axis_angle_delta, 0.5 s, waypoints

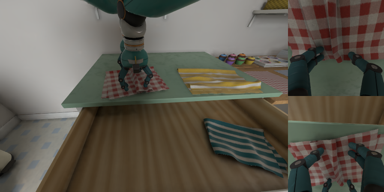R 499 157 830, 8 5 -100, -46 89 1, 62, tips 0 -40 146, 12 40 147, -12 39 147. L 642 235 831, 10 5 -99, -44 90 0, 62, tips 0 40 145, 12 -39 147, -12 -39 147. Base. Head 17 40. Camera 189 25 1053, 73 23 -65, 30 -96 0

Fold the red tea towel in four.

right position: 1.8 -3.4 3.0; rotation: 0.99 -0.08 0.09 4.8; gripper: 3.2; thumb: 0.0 1.8 0.0; index: 0.0 -1.7 0.0; middle: 0.0 -1.7 0.0
left position: -2.2 1.4 3.3; rotation: 0.03 -0.69 0.73 0.1; gripper: 3.7; thumb: 0.0 -1.4 0.0; index: 0.0 1.4 0.0; middle: 0.0 1.4 0.0
base: 0.0 0.0 0.0
